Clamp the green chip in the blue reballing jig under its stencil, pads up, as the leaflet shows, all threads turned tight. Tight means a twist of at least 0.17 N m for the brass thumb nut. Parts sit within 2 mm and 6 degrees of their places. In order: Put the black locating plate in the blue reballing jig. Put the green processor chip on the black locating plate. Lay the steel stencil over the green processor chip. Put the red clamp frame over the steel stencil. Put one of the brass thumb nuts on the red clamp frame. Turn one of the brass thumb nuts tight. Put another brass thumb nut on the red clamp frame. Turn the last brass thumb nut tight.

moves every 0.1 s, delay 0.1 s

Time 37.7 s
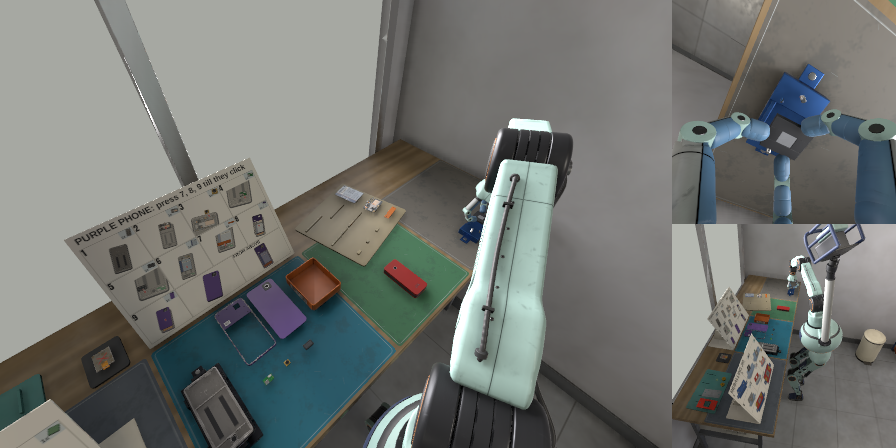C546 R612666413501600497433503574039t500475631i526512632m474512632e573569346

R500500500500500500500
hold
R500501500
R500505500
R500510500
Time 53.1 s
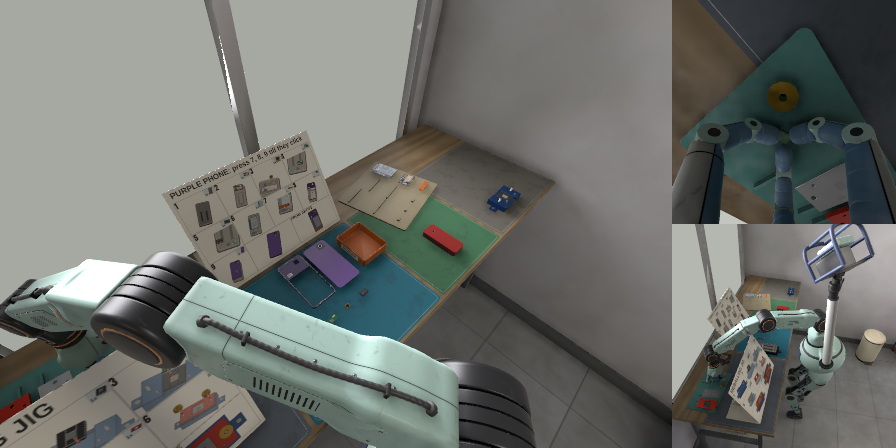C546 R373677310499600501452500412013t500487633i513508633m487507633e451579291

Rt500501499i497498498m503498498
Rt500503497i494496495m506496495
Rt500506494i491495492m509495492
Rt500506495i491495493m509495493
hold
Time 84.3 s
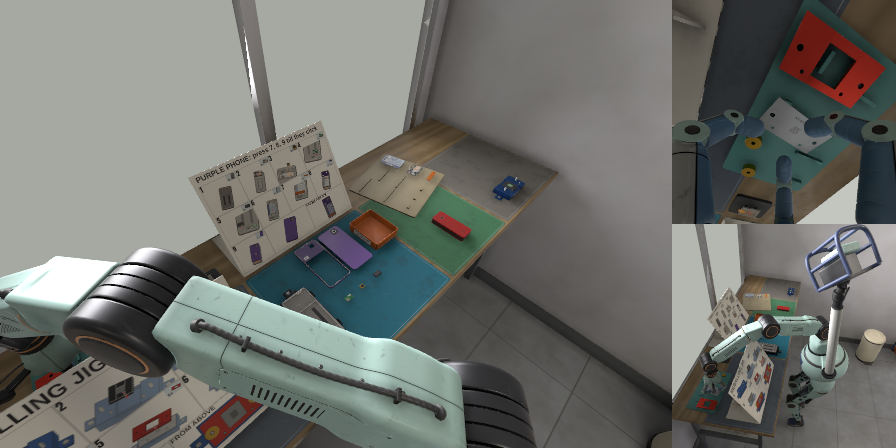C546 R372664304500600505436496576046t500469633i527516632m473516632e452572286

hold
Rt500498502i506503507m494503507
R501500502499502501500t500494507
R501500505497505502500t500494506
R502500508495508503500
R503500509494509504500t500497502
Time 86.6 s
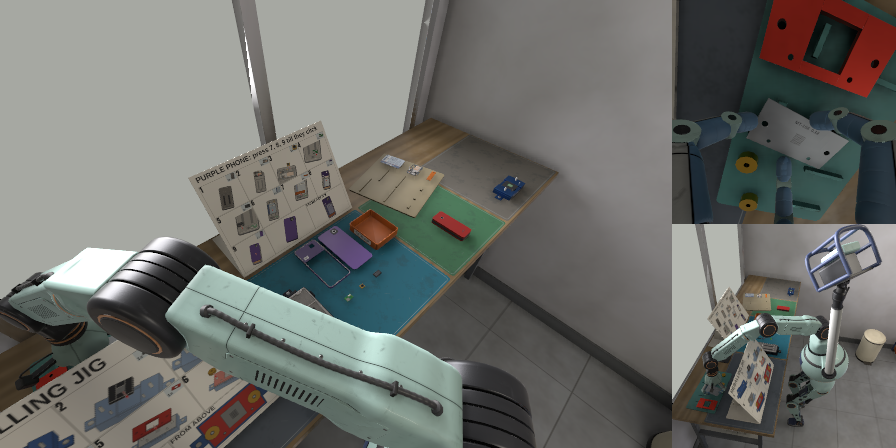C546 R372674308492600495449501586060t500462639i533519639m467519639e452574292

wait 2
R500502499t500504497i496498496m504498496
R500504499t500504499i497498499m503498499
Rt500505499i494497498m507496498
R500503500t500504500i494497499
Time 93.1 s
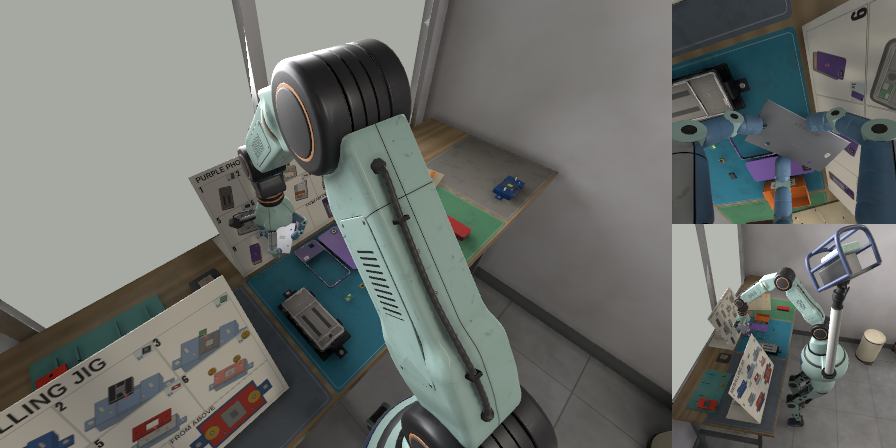C546 R467648376502600500507500600052t500467636i531516636m469516637e501532317

R539498528500508500500t500502499m506498498
R539498528501508500500
R539498528501509499500
R538497527500508499500
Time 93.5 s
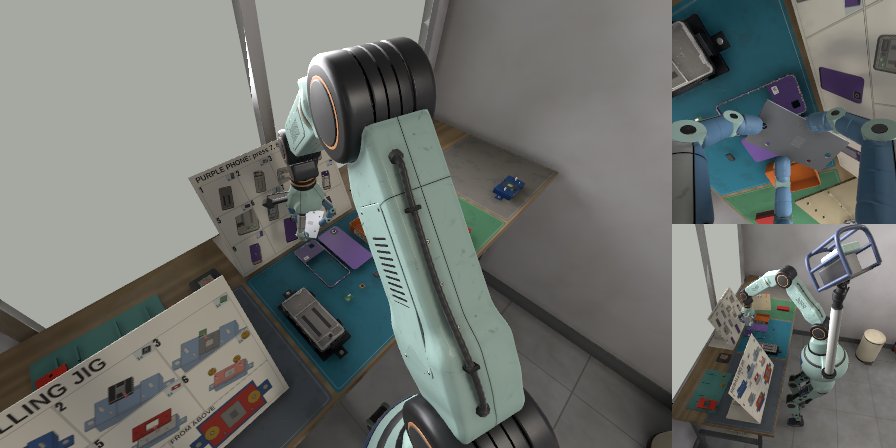C546 R484647388501600500520500598052t500467636i531515636m469516637e508533323

R536498525500507500500
R532499523501507500500
R523499517501505499500
R514499510500503499500
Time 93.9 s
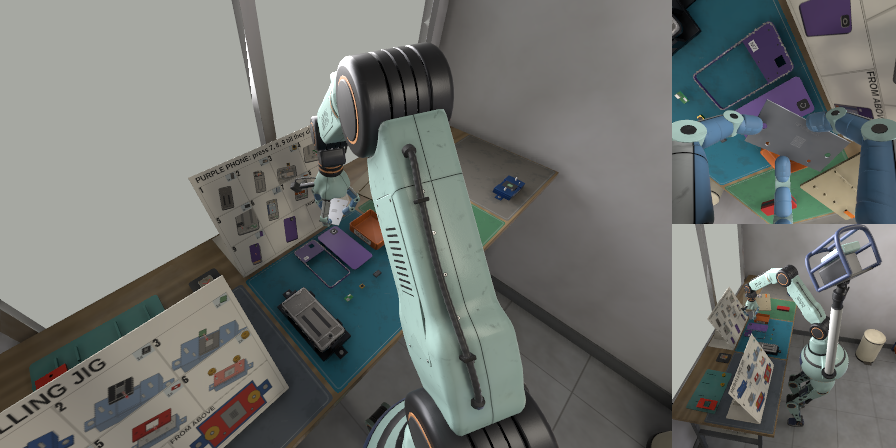C546 R499646399501600500530500595052t500467636i531515636m469516637e515536328

R506499505
hold
hold
R500500500
hold
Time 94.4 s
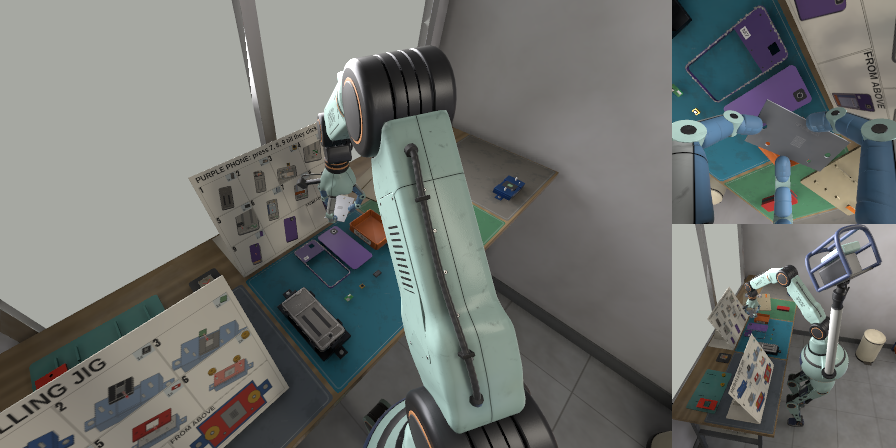C546 R501646401502600500532500595052t500467636i531515636m469516637e516537330

B500498500
B500494500
B500489500
B501484500
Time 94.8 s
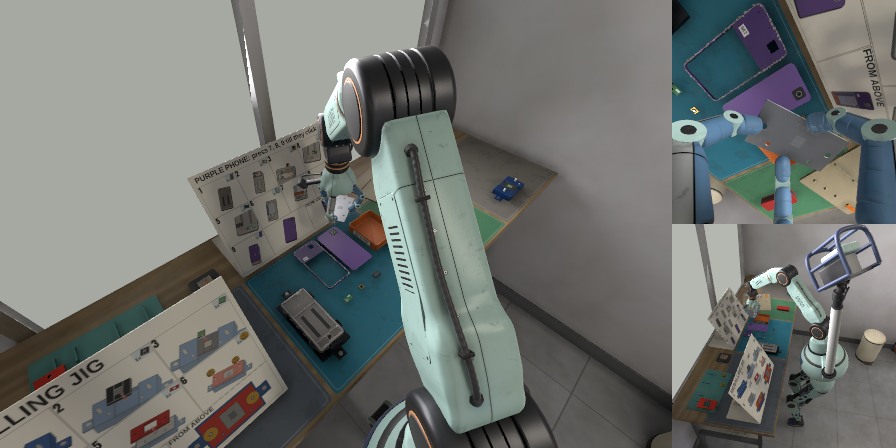C546 R502646401502600500532499595052t500467636i531515636m469516637e516537330

B501480500
B501477500
B501473500
B501471500
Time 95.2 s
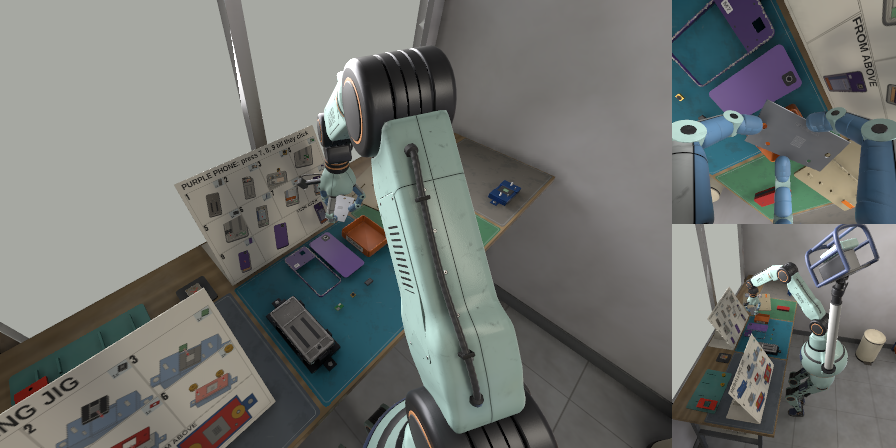C546 R501646401502600500532499595052t500467636i531515636m469516637e515537329

B501468500
B501465500
B501464500
B501463501
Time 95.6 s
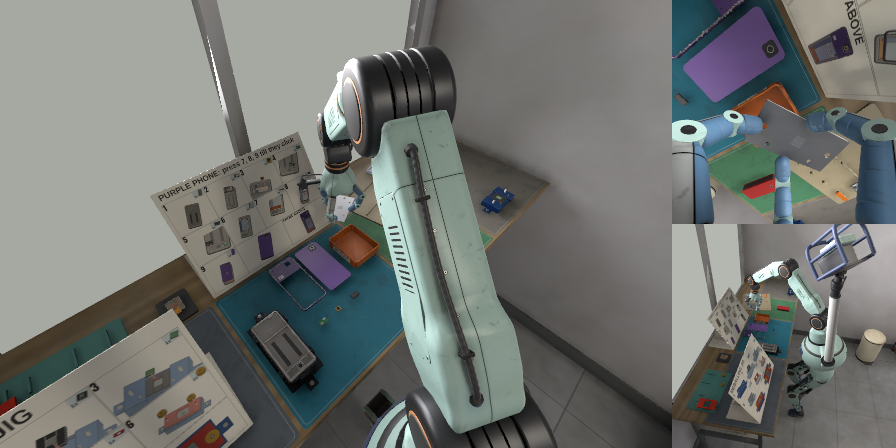C546 R501646401502600500532499595052t500467636i531515636m469516637e515537328

B501463501
B502462500
B502462500
B501465500
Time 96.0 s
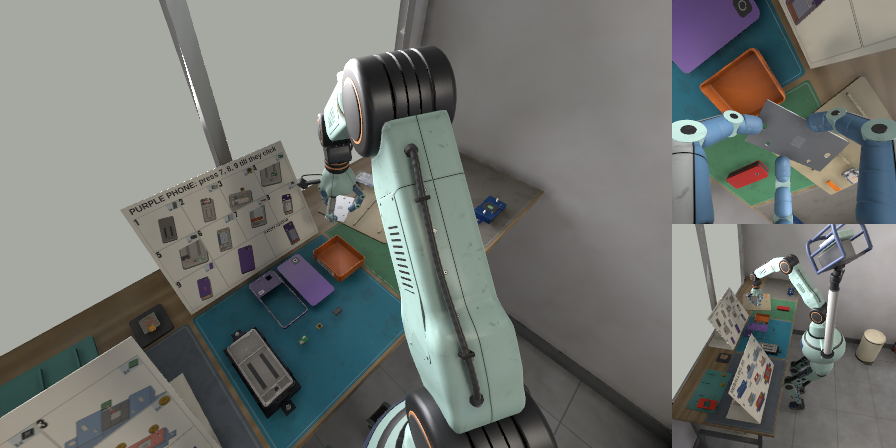C546 R501646401502600500532499595052t500467636i531515636m469516637e515537328

B501466500
B501469500
B501471500
R500500500 B501474500
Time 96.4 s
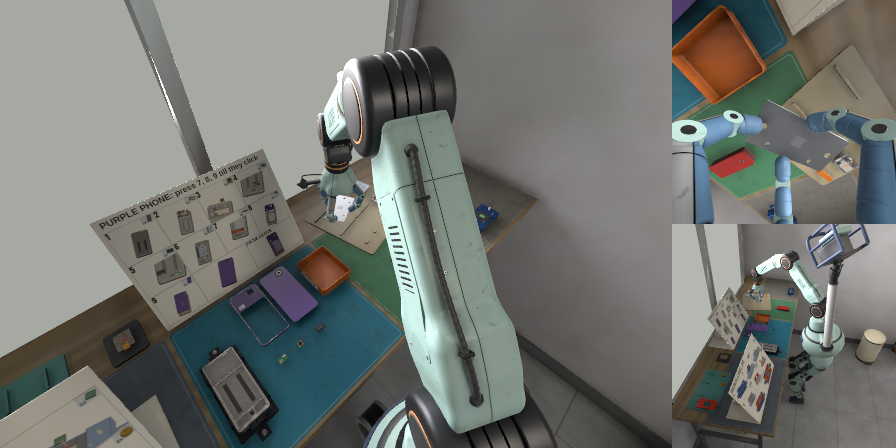C546 R501646401502600500532500595052t500467636i531515636m469516637e515537329

B501477500
B500482500
B500486500
B500490500
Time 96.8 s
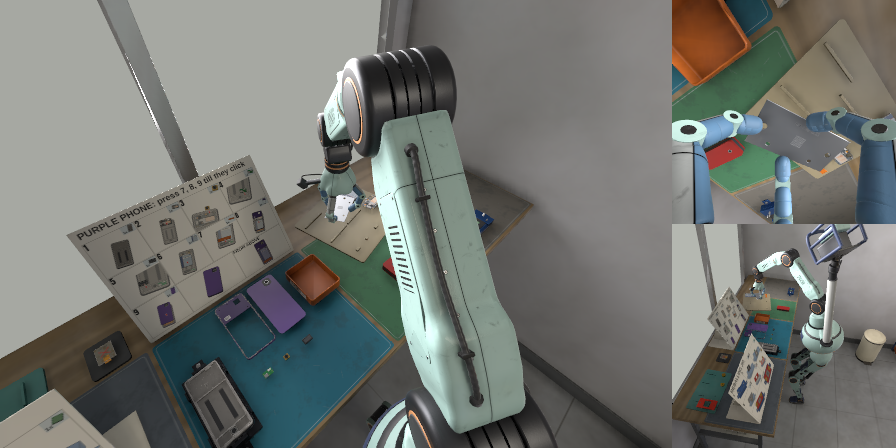C546 R501646401502600500532500595052t500467636i531515636m469516637e515537329

B500495500
hold
hold
hold
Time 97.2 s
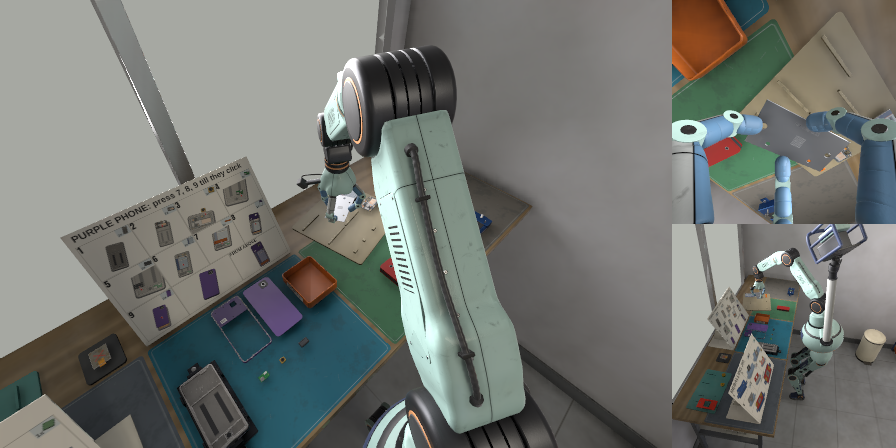C546 R501646401502600500532500595052t500467636i531515636m469516637e516537330

hold
hold
R500497500
R499490501e500490501
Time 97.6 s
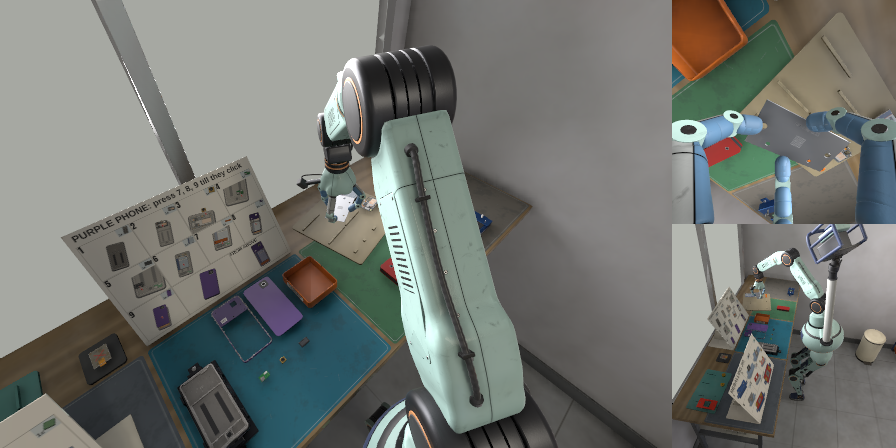C546 R501646401502600500532500595052t500467636i531515636m469516637e516537330

R498481502e500479502
R497475503e500471503
R498480501500500500500e500472504
R501484499e500475505
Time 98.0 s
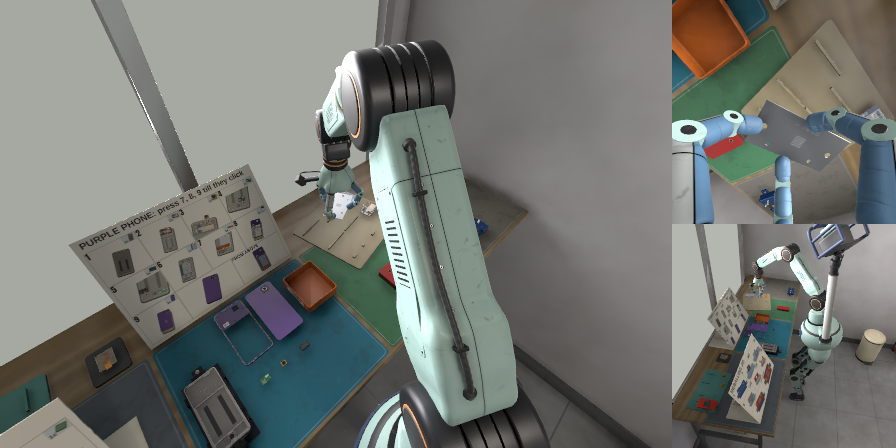C546 R500645402502600500532499595052t500467636i531515636m469516637e516535331

R503495497e500486505
R503502497499500499500
hold
hold
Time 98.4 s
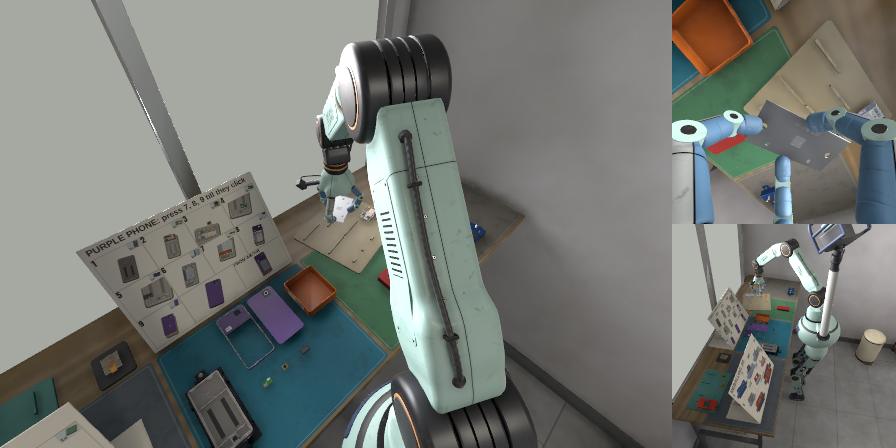C546 R501648401503600499532500595052t500467636i531515636m469516637e515535333

hold
R500499501
R505501502500501500500
R513502502500502500500
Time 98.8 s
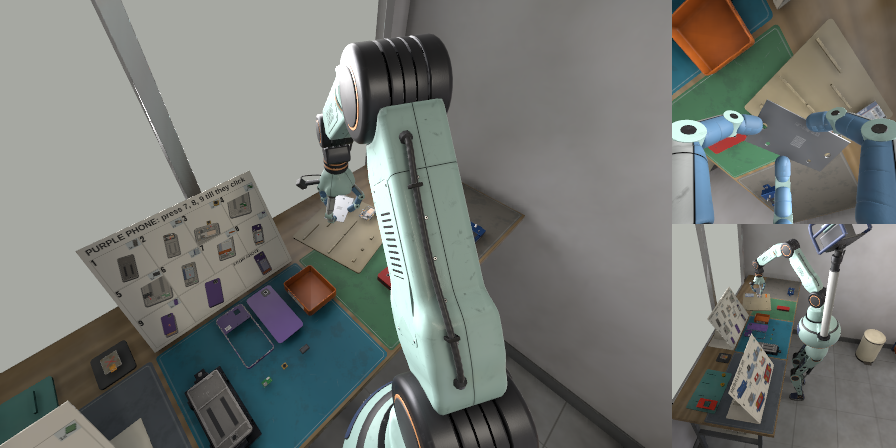C546 R501647401502600500532500595052t500467636i531515636m469516637e516535332

R525505503500504501500
R535507504501506501500
R542509505501507500500
R544510506500507500500
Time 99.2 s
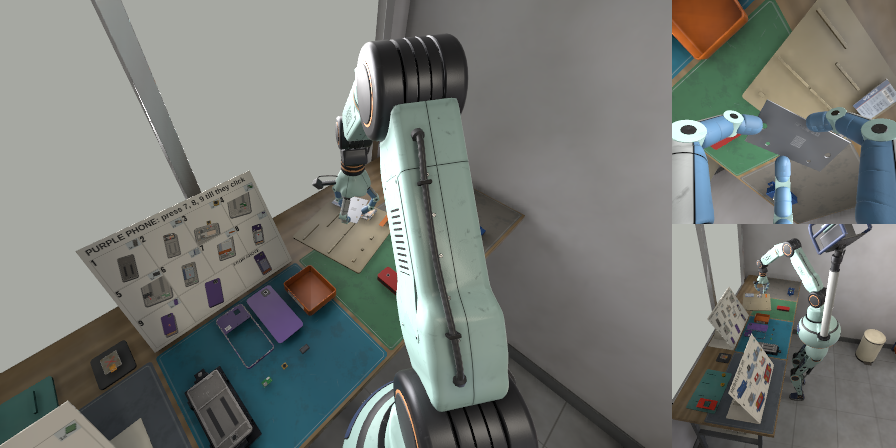C546 R513650403501600500539499592052t500467636i531515636m469516637e520535334

R546510505500507500500
R547510506501507500500
R547510506501507500500
R546510505500507500500
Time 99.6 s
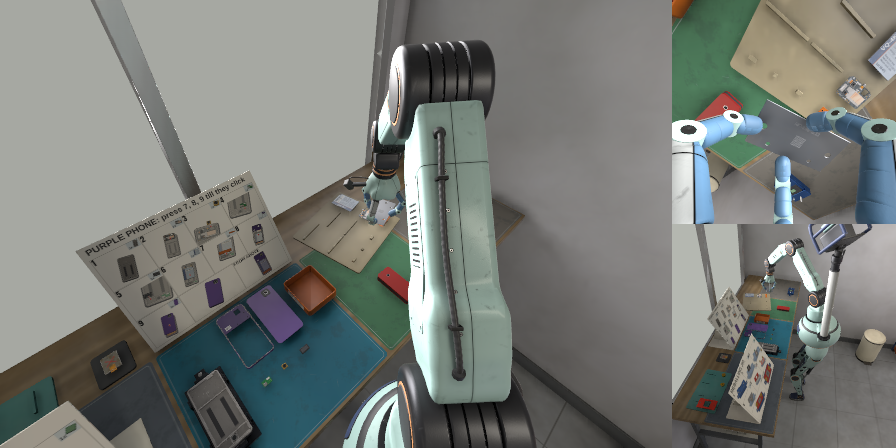C546 R533654406501600500548499588052t500467636i531515636m469516637e529537338

R545510505500507500500
R546510506501507499500
R547511506501507499500
R547511505500507500500
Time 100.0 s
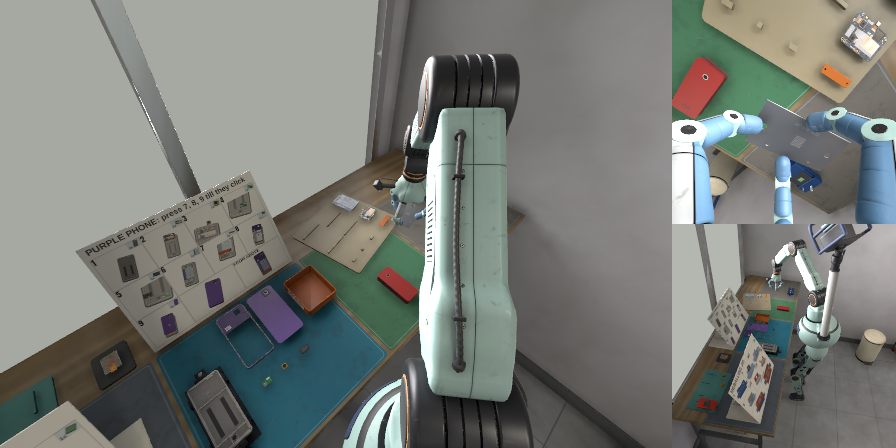C546 R554659408501600501557499582052t500467636i531515636m469516637e539541341

R546511506500507500500
R545512506501506500500
R546515506501506500500
R545516505501506500500
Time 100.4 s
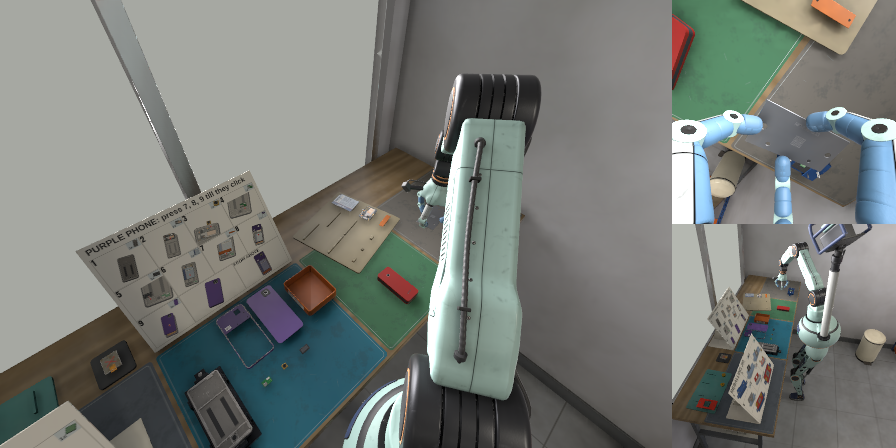C546 R574664411500600501565499576052t500467636i531515636m469516637e551548345

R544517505501505499500
R544517505500505499500
R541516505500505500500
R536515505501504500500
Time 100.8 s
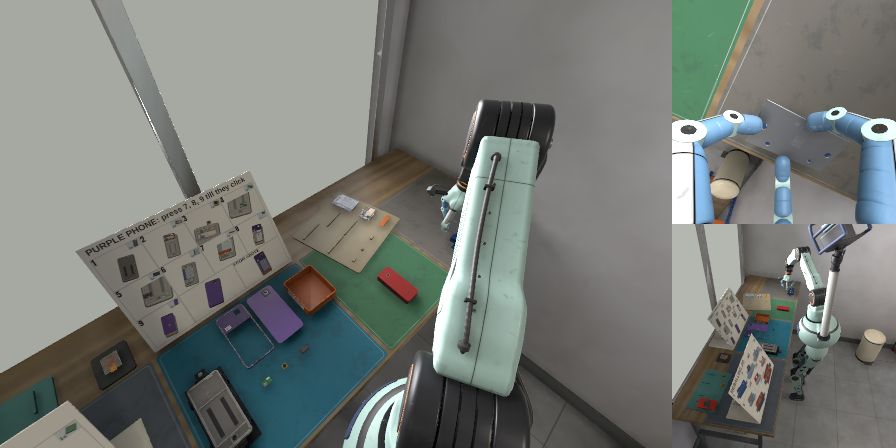C546 R593672413500600500571500570052t500467636i531515636m469516637e562558348

R526511503
R517507502501502499500
R508502501
R502500500500500500500
